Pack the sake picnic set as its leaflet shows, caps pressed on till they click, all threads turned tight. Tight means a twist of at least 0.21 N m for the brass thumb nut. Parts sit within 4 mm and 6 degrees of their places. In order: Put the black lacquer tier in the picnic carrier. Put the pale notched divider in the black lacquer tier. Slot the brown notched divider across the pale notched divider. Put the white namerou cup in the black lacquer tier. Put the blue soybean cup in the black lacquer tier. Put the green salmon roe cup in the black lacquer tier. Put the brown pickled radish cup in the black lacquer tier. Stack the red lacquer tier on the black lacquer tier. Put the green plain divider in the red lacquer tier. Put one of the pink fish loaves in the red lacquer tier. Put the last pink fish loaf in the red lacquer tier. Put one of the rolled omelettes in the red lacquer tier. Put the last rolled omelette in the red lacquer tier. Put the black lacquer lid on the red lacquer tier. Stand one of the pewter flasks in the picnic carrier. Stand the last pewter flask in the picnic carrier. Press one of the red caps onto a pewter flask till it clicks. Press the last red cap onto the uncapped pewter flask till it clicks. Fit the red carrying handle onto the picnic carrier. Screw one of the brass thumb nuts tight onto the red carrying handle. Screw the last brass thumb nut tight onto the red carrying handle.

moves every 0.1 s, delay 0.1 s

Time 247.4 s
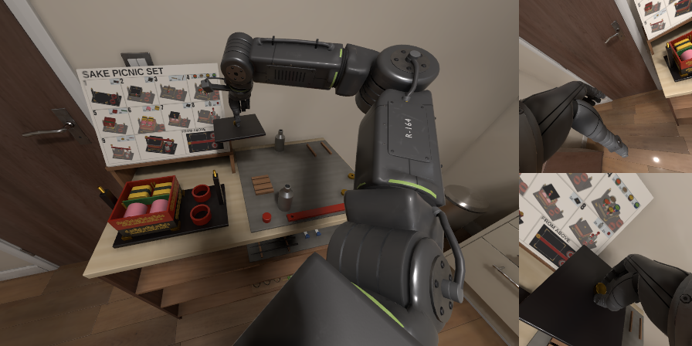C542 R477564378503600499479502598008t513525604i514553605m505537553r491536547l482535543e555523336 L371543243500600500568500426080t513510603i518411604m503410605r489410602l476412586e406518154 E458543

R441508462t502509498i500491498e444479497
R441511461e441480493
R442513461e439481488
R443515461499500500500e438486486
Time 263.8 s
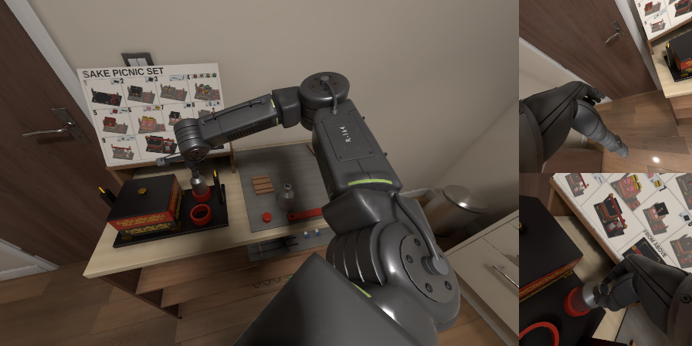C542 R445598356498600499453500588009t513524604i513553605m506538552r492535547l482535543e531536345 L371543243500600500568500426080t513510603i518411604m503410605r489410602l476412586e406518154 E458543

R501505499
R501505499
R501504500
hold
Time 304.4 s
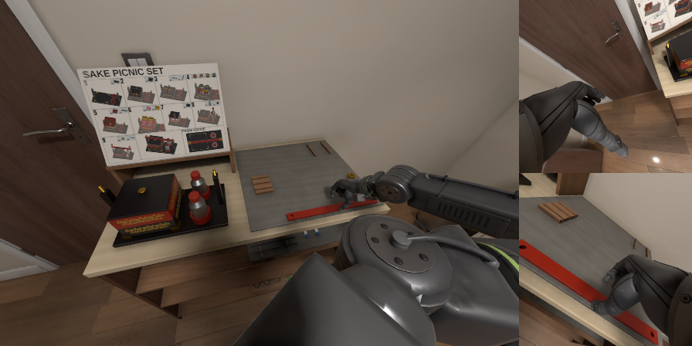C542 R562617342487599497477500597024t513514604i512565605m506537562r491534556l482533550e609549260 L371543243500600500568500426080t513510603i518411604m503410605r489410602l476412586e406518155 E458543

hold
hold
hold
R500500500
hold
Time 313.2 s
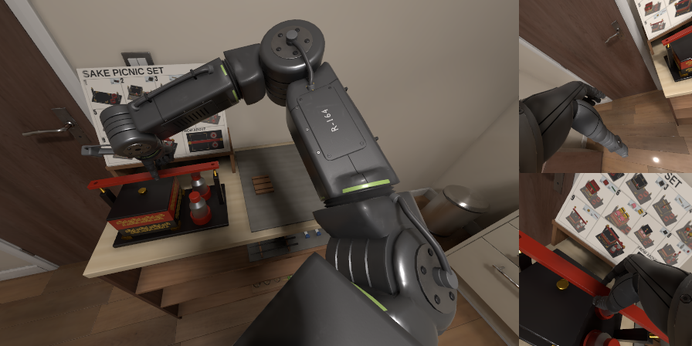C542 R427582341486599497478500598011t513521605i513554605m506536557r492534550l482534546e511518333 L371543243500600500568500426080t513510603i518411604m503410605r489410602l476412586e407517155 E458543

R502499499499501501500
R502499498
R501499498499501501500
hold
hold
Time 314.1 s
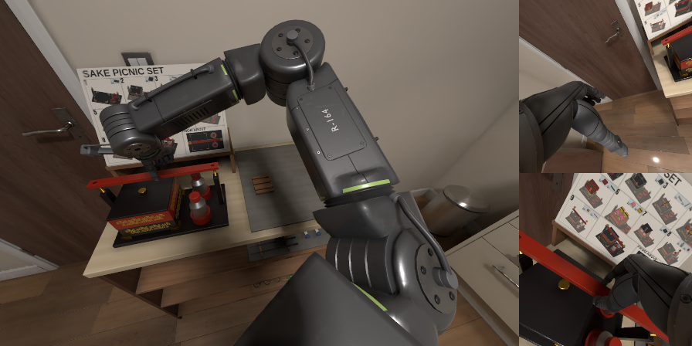C542 R427582340485599496479501598011t513521605i513554605m506536557r492534550l482534546e511518333 L371543243500600500568500426080t513510603i518411604m503410605r489410602l476412586e407517155 E458543

hold
hold
R502500500
R502503500499501501500
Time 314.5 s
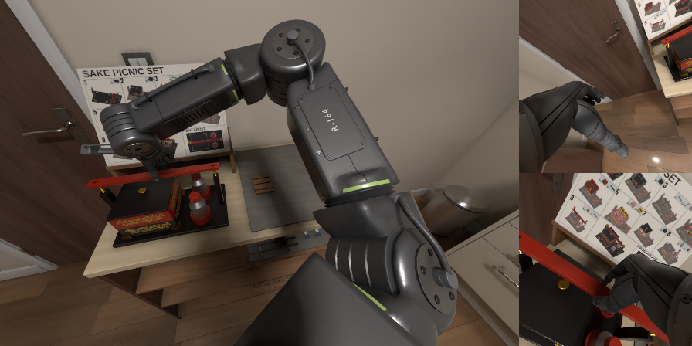C542 R427582340485599496479501598011t513521605i513554605m506536557r492534550l482534546e511518333 L371543243500600500568500426080t513510603i518411604m503410605r489410602l476412586e407517155 E458543

R503504500
R502504500
R502502500500500501500
R501501499
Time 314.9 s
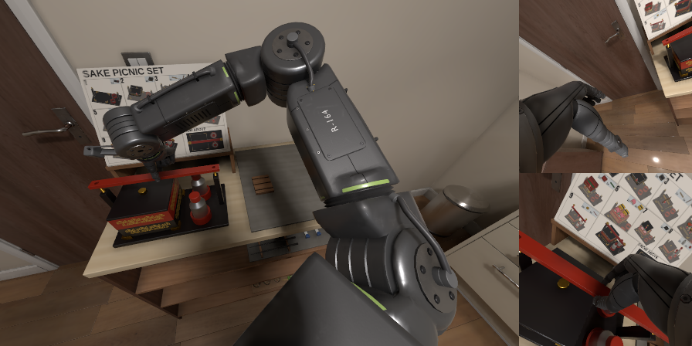C542 R428584340485599495480502598011t513521605i513554605m506536557r492534550l482534546e511518334 L371543243500600500568500426080t513510603i518411604m503410605r489410602l476412586e407517155 E458543

R502501499
hold
R502501500
R501501500
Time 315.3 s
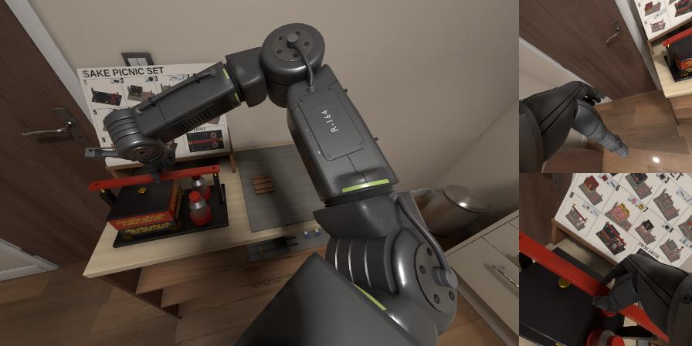C542 R428584340484599495480501598011t513521605i513554605m506536557r492534550l482534546e511519334 L371543243500600500568500426080t513510603i518411604m503410605r489410602l476412586e407517155 E458543

R501502500
R501503500
R501504500
R502505500
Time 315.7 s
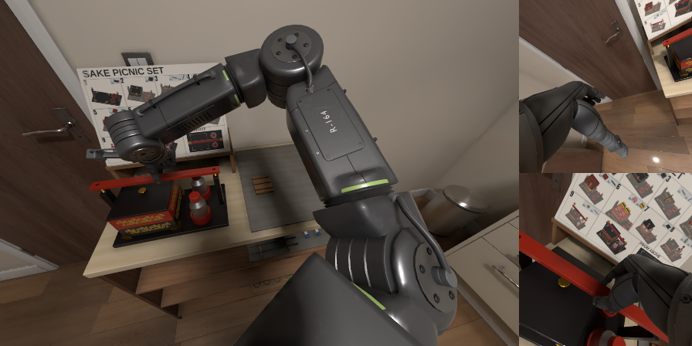C542 R428585340484599495480501598011t513521605i513554605m506536557r492534550l482534546e511519334 L371543243500600500568500426080t513510603i518411604m503410605r489410602l476412586e407517155 E458543

R502506500
R502506500
R501506500
R501506499
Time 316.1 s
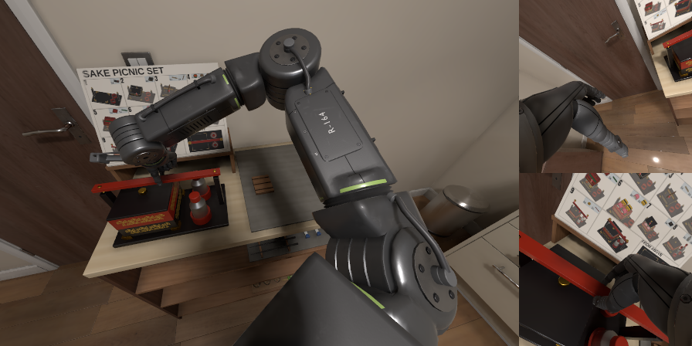C542 R428587340484599495480501598011t513521605i513554605m506536557r492534550l482534546e511520335 L371543243500600500568500426080t513510603i518411604m503410605r489410602l476412586e407517155 E458543

R501505499
hold
hold
hold
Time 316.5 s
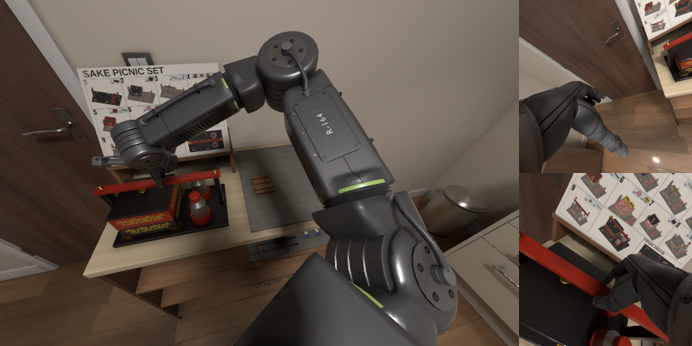C542 R428589340484599495480501598011t513521605i513554605m506536557r492534550l482534546e510521335 L371543243500600500568500426080t513510603i518411604m503410605r489410602l476412586e407517155 E458543

Rt501505499i500496499
Rt500502500i500499500
Rt500499500i500501500
Rt500498500i500501500
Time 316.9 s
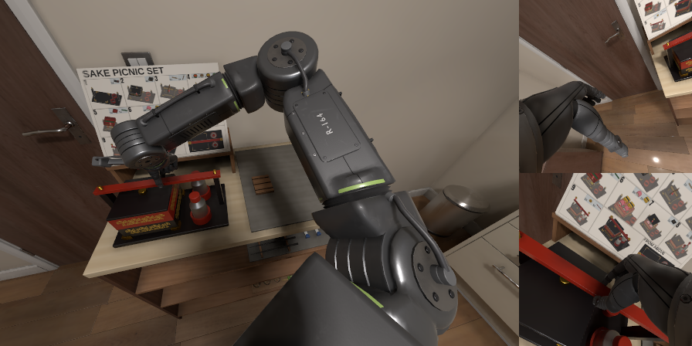C542 R428589340484599495480501598013t513520605i513555606m506536557r492534550l482534546e510521335 L371543243500600500568500426080t513510603i518411604m503410605r489410602l476412586e407517155 E458543

Rt500498500i500502500
Rt500497500i500502500
R502497500t500495500i500507500m500500501r500500501l500500501
R502495500t500494500i500508500m500500502r500500502l500499502e499496497
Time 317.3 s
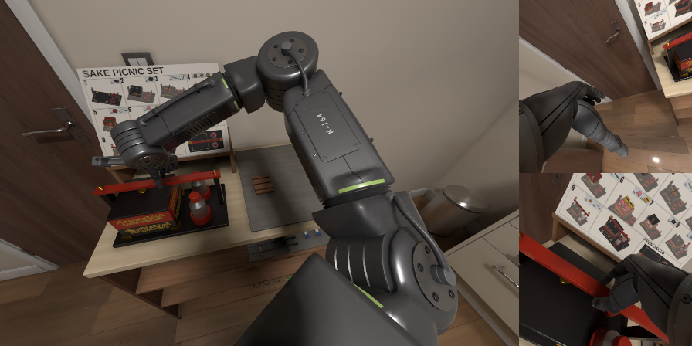C542 R428589340484599495480501598016t513518605i513557606m506536557r492534550l482534546e510521335 L371543243500600500568500426080t513510603i518411604m503410605r489410602l476412586e407517155 E458543

R502489500t500497500m500500504r500499504
R501485500m500500504l501499502
R501483500r500500502l501499502
R501484500r500500502l500500501
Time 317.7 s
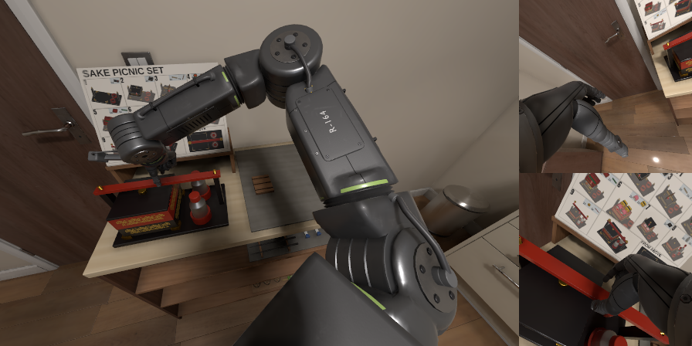C542 R428585340484599495480501598024t512514605i513564606m506536561r492533554l482533548e511519334 L371543243500600500568500426080t513510603i518411604m503410605r489410602l476412586e407517155 E458543

Rm499500501l500500501
Rl500500501
hold
hold
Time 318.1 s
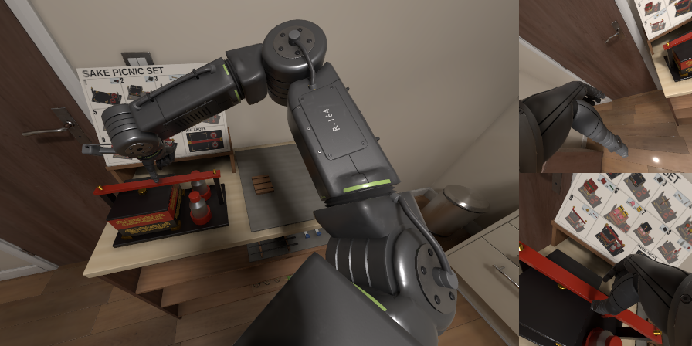C542 R428582340484599495480501598024t512514605i513564606m505536562r492534556l482533550e512518333 L371543243500600500568500426080t513510603i518411604m503410605r489410602l476412586e407517155 E458543

Rt500499500i500501500m500500501
Rt500494501i501508501m500501509
Rt500486501i503516501m499512530
R502499500t500479499i504518499m499531539
Rt500481497i505516497m500549532
Ri504509497m501538514
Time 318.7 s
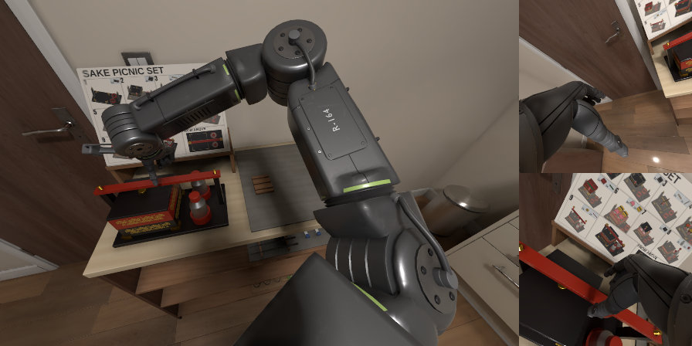C542 R428582340484599495480501598058t512497605i516582606m504554598r492534556l482533550e512518334 L371543243500600500568500426080t513510603i518411604m503410605r489410602l476412586e407517155 E458543

Ri503507498m502523502
Rt500498500m501511500
Rm500506500
Rm500503500
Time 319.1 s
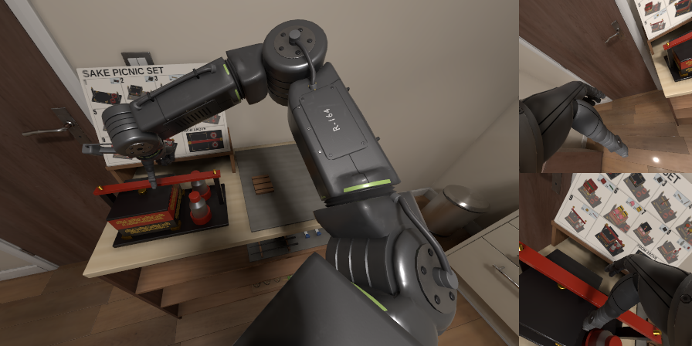C542 R428582340484599495480501598081t512489603i520588605m505586605r492534556l482533550e512518334 L371543243500600500568500426080t513510603i518411604m503410605r489410602l476412586e407517155 E458543

hold
R508495501500499500500t500505501i500494501m500495500
R522487502501495499500t500511501i500489501m500489500
R539480505501491499500t500515501i500488501m500488500
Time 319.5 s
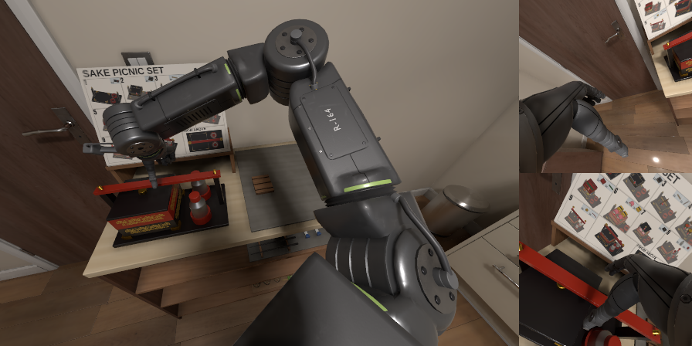C542 R430581340484599495478501598077t512494604i520583606m505584605r492534556l482533550e515517334 L371543243500600500568500426080t513510603i518411604m503410605r489410602l476412586e407517155 E458543

R554478507502486499500t500513501i500489500m500488500e563495508
R563482510502484498500t500512500i500489500m500488500e574501507
R568488512502483498500t500504500i500499500m500498500r500500499e580511505
R569495512502483497500t500508500i500497500m500497500r500500498l500501498e582523503
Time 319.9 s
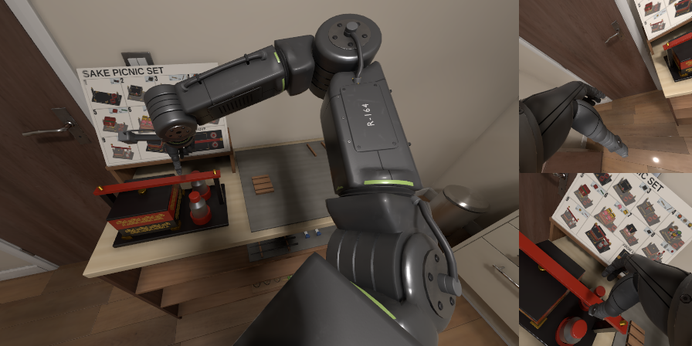C542 R446575343486599496464499593050t512508605i520571606m505571605r492534556l482533550e531516336 L371543243500600500568500426080t513510603i518411604m503410605r489410602l476412586e407517155 E458543

R569502513501482497500t500502500i500497500m500497500r499500500l500500501e583533499
R568509513501482497500t500503500i500498500m500497500l500500501e580547496
R567516512502482498500t500499500r500500501e577560491
R566522512502483498500t500501500i500499500m500499500e570570485
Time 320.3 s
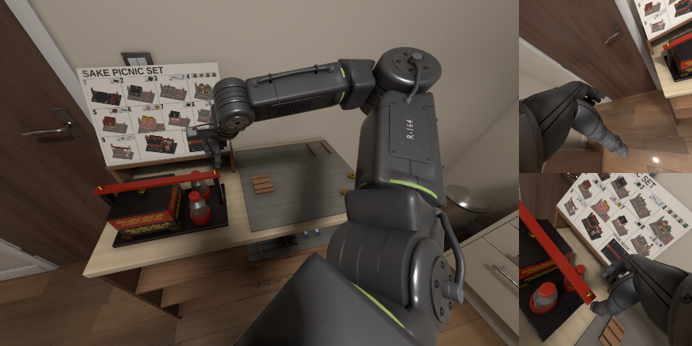C542 R469576348490599495446499584045t513512605i520569606m505569606r491533555l482533550e559526337 L371543243500600500568500426080t513510603i518411604m503410605r489410602l476412586e406517155 E458543

R565525511502484498500t500499500e565573476
R564527511502485497500
R564528510502485497500
R565528509502486497500e544561453
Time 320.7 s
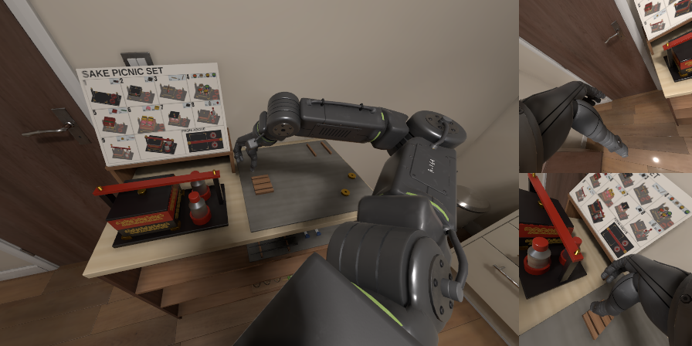C542 R490584352492600496431498573044t512511605i520568606m505568606r492534555l482533550e582550330 L371543243500600500568500426080t513510603i518411604m503410605r489410602l476412586e406517155 E458543

R565528508501487498500e539550448
R566526507502488498500e535539444
R567524506502488498500e528529445
R568522505502488498500e524518447
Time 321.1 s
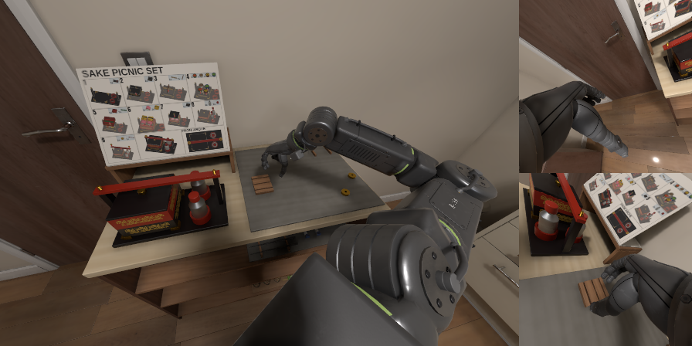C542 R514594355494600497420497560044t512511605i520568606m505568606r492534555l482533550e599571308 L371543243500600500568500426080t513510603i518411604m503410605r489410602l476412586e406517155 E458543

R569520505501488497500e522507450
R569519504501489497500e518498455
R569517504501489498500e515493460
R569515504502490498500e513488464
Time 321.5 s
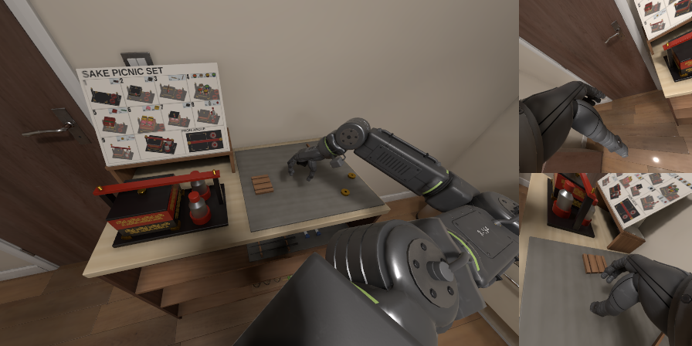C542 R534600357497600497413498550044t512511605i520568606m505568606r492534555l482533550e604574296 L371543243500600500568500426080t513510603i518411604m503410605r489410602l476412586e406517155 E458543

R570514503502489498500e511485469
R570513503502489498500e509480476
R570514502501488498500e507473485
R566515502501490498500e506470489
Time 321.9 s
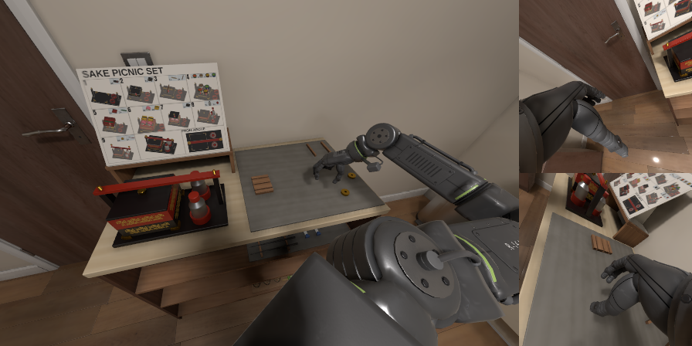C542 R557605358498600499407498538044t512511605i520568606m505568606r492534555l482533550e608569285 L371543243500600500568500426080t513510603i518411604m503410605r489410602l476412586e406517155 E458543

R559517502501493498500e504474494
R545519502501496498500
R528522501
R513519500
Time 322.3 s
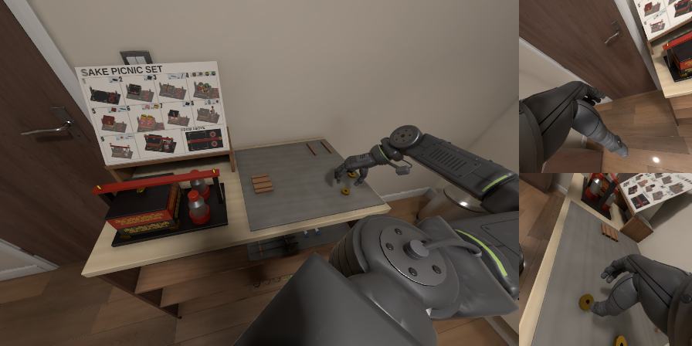C542 R576610359499600500405499530044t512511605i520568606m505568606r492534555l482533550e609560282 L371542243500600500568500426080t513510603i518411604m503410605r489410602l476412586e406516155 E458543

R505512499
hold
R500501499
hold
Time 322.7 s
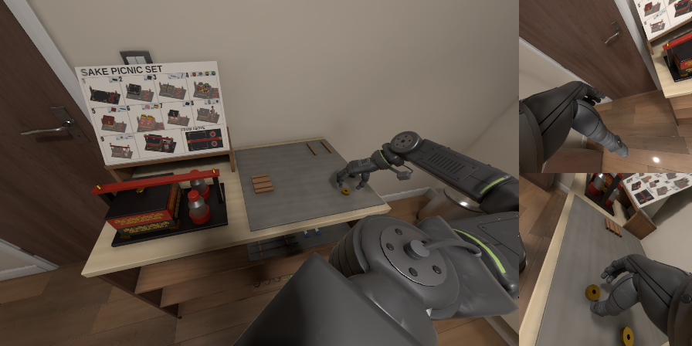C542 R578614359500600500405500530044t512511605i520568606m505568606r492534555l482533550e609561282 L371542243500600500568500426080t513510603i518411604m503410605r489410602l476412586e406516155 E458543

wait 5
R499499499
hold
hold
R499500499
hold
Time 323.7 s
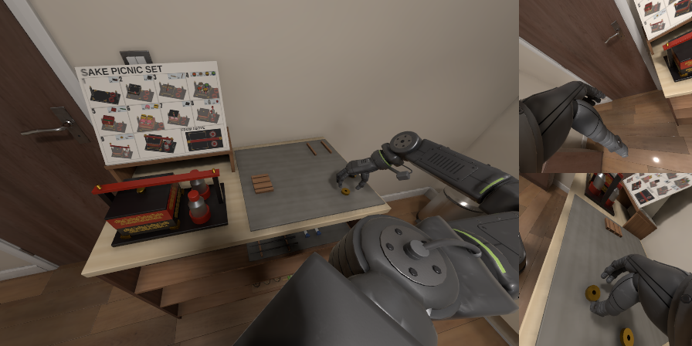C542 R578614359500600500405500530044t512511605i520568606m505568606r492534555l482533550e609561282 L371542243500600500568500426080t513510603i518411604m503410605r489410602l476412586e406516155 E458543

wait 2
R500508500500499500500e499497503 Le498497498
R500516500
R499521500
R500520499500499500500
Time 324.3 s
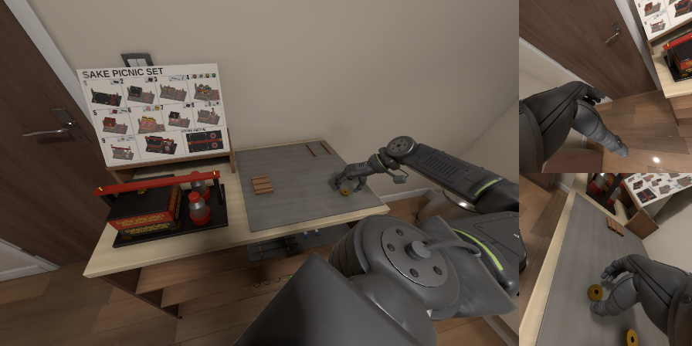C542 R577620359500600500404500529044t512511605i520568606m505568606r492534555l482533550e609562283 L371543243500600500568500426080t513510603i518411604m503410605r489410602l476412586e406518155 E458543

R500512499
hold
R500501499
Rt500502500i500497500m500497500
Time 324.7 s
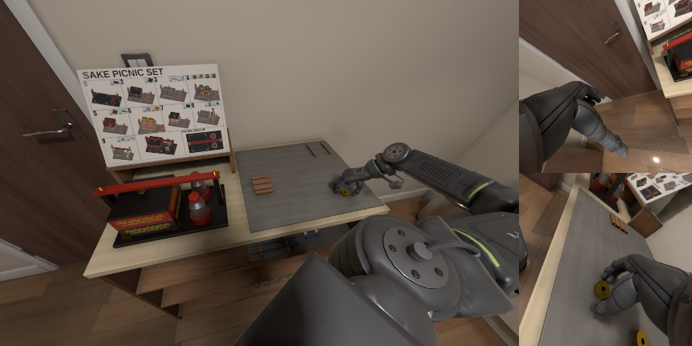C542 R577624359500600500404500528044t512511605i520568606m505568606r492534555l482533550e609563284 L371544243500600500568500426080t513510603i518411604m503410605r489410602l476412586e406518155 E458543

Rt500505500i500495500m500495500
Ri500495500m500495500
Rt500505500i500494500m500494500
Rt500504500i500494500m500494500
Rt500504500i500494500m500494500
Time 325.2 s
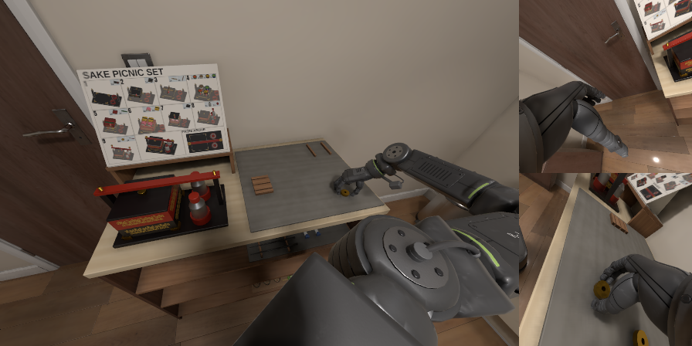C542 R577624359500600500404500528033t513516605i520561606m505561606r492534555l482533550e609563284 L371544243500600500568500426080t513510603i518411604m503410605r489410602l476412586e406518155 E458543

Rt500505500i500493500m500494500
Rt500505500i500493500m500494500
Rt500501499i500497499m500499499
Rt500506499i500497499m500498499l500500499
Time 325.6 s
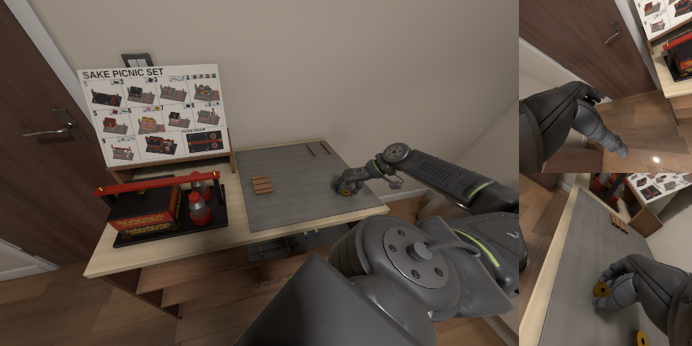C542 R577624359500600500404500528025t513519605i520556606m505556606r492534555l482533550e609563284 L371544243500600500568500426080t513510603i518411604m503410605r489410602l476412586e406518155 E458543

Rt501512497i499496498m500496498r500500498l500500498
Rt501513497l501500498
R498498499i499495498r500500497l501501498
R489489499i499493498m500494498l501501498
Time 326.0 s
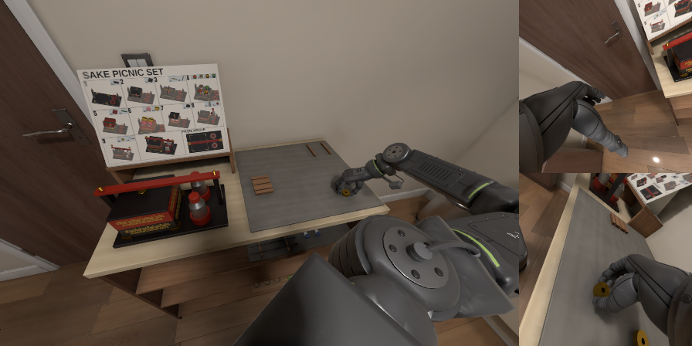C542 R577624359500600500404500528023t513520604i520556605m505556605r492534554l482533549e609563284 L371544243500600500568500426080t513510603i518411604m503410605r489410602l476412586e406518155 E458543

R478478498r500500498
R462471497t501509498i499494499m500495498r500500498l500500498
R448469496r500500498l500500498
R439469495t501510498m500495498r500500498
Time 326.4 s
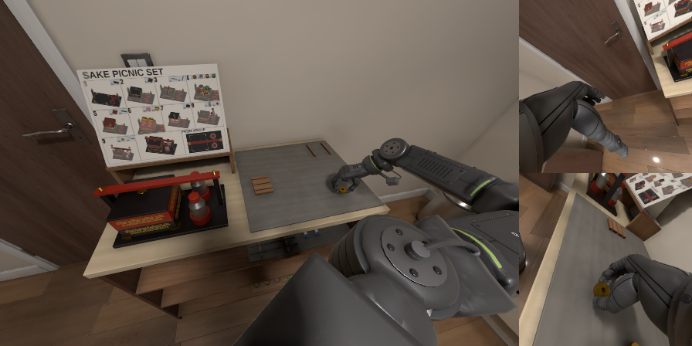C542 R569617358500600500404501528023t513520604i520555605m505556605r492534551l482534546e609560284 L371544243500600500568500426080t513510603i518411604m503410605r489410602l476412586e406518155 E458543

R435470494t501512497i499493498m500494498r500500498l500500498
R434471494t501513497r500500498
R434471494r500501498l500501498e494494525
R434471494
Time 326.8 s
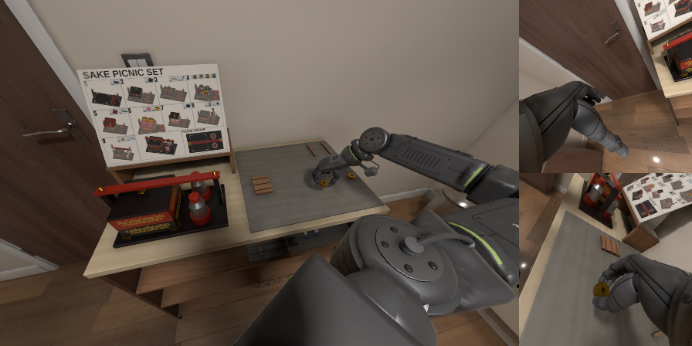C542 R550608357501600500404501528023t513520604i520555605m505556605r492533549l482534544e608557288 L371544243500600500568500426080t513510603i518411604m503410605r489410602l476412586e406518155 E458543

R435470493
R435470493
R435471492r499501499
R435471492
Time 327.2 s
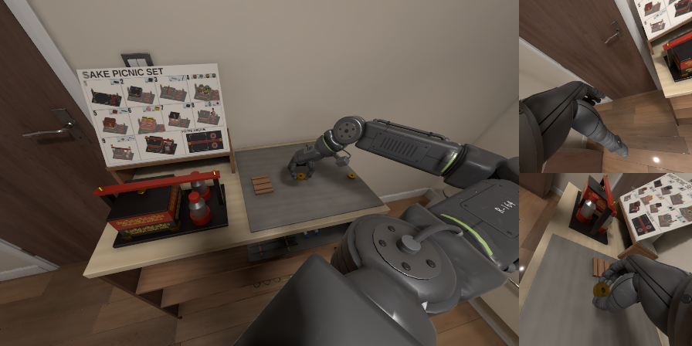C542 R528598355501600500404501528023t513520604i520555605m505556605r492534548l482535543e604554300 L371543243500600500568500426080t513510603i518411604m503410605r489410602l476412586e406517155 E458543

R435471491
R435471490
R435472489t500512497r500501500
R434474487t500511498i499495499m500495499
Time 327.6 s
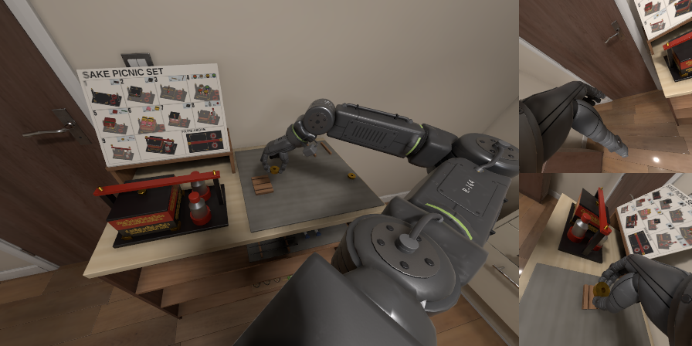C542 R503588352501600500404501528023t513520604i520555605m505556605r491535547l482535543e591554321 L371543243500600500568500426080t513510603i518411604m503410605r489410602l476412586e406517155 E458543

R434476487t500509498m500496499
R433479486e442496544
R433481486
R432484485t500511498m500495498
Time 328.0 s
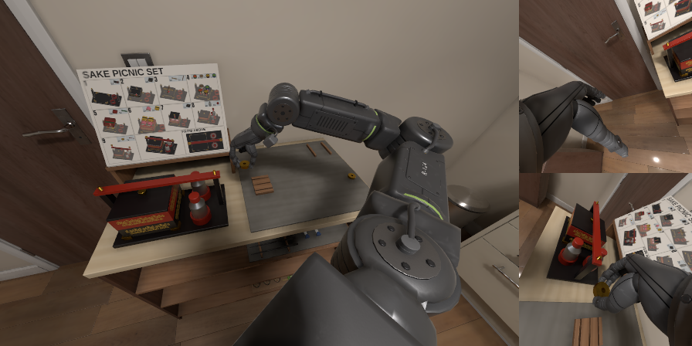C542 R483581348501600500404501528023t513520604i520555606m505556606r491536547l482535543e578554333 L371544243500600500568500426080t513510603i518411604m503410605r489410602l476412586e406518155 E458543

R432486485t500512497i499493498m500494498
R431488485501501501500t501513497
R431490485e431486517
R431492485e431481510
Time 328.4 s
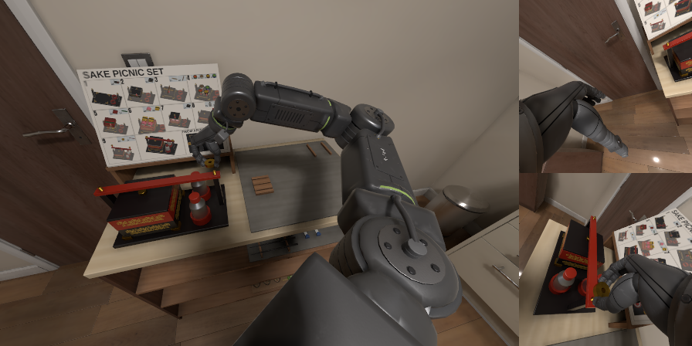C542 R457576343501600500404501529023t513520604i520555606m505556605r491536547l482535543e549551345 L371544243500600500568500426080t513510603i518411604m503410605r489410602l476412586e406518154 E458543

R431493486e432481504
R431494486e431486499
R431495487e431490494
R431497487500500501500e431493489
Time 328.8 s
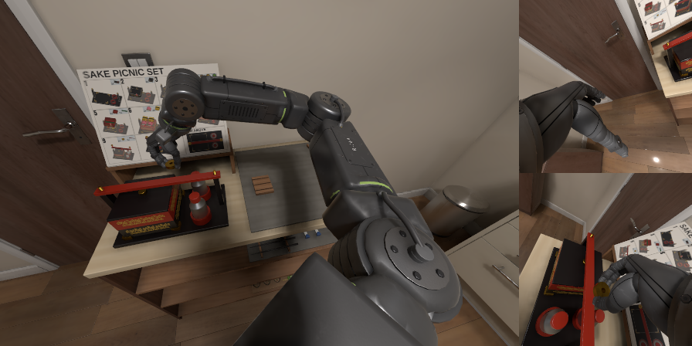C542 R436573339501600500404501529023t513520604i520555606m505556605r491536547l482535543e531545346 L371544243500600500568500426080t513510603i518411604m503410605r489410602l476412586e406518154 E458543

R431498488e433496484
R431499488e432496478
R432501488
R437503489
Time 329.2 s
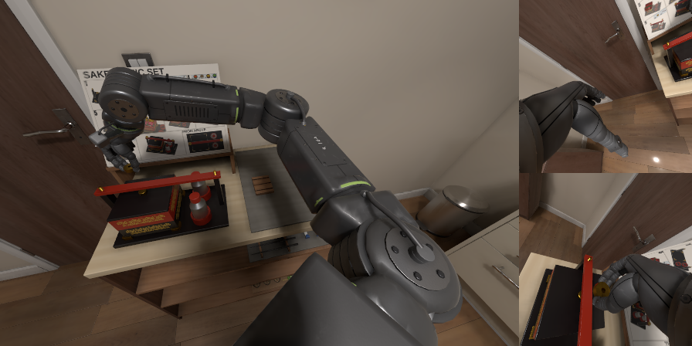C542 R413573334501600499404501529023t513520604i520555606m505556605r491536547l482535543e508543341 L372544243500600500568500426080t513510603i518411604m503410605r489410602l476412586e406518154 E458543

R445506491
R461512495
R477516498
R491513501
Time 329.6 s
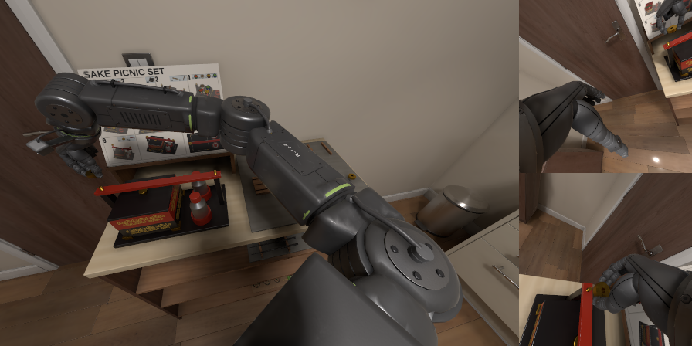C542 R393574330501600499404501529023t513520604i520555606m505556605r491536547l482535543e489544332 L372544243500600500568500426080t513510603i518411604m503410605r489410602l476412586e407518155 E458543

R498507501
Rt500509498i500495499m500496498
hold
hold
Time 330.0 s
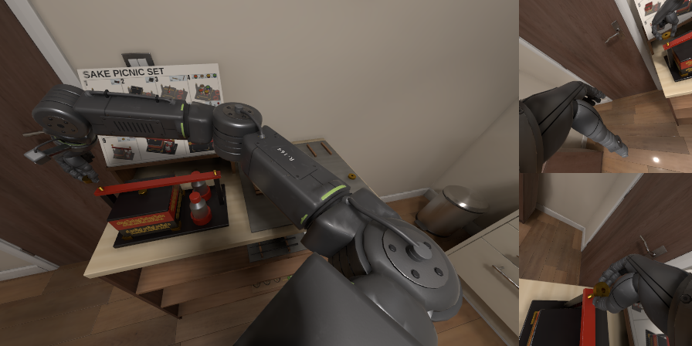C542 R390578330500600500404500529023t513520604i520555606m506556605r491536547l482535543e487546330 L372544243500600500568500426080t513510603i518411604m503410605r489410602l476412586e407518154 E458543

hold
hold
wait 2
R503499501
R504499501
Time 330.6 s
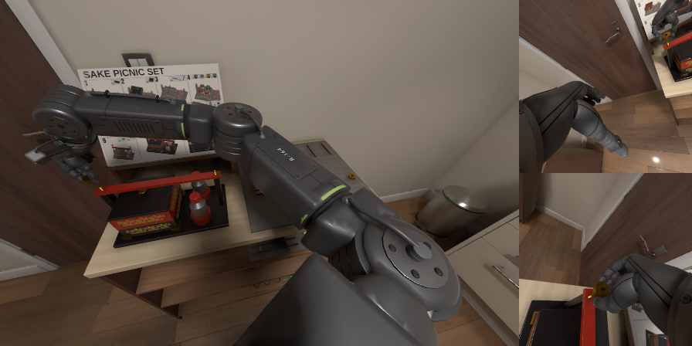C542 R390578330500600500404500529023t513520604i521555606m506556605r491536547l482535543e487546330 L372544243500600500568500426080t513510603i518411604m503410605r489410602l476412586e407518154 E458543

hold
hold
hold
hold
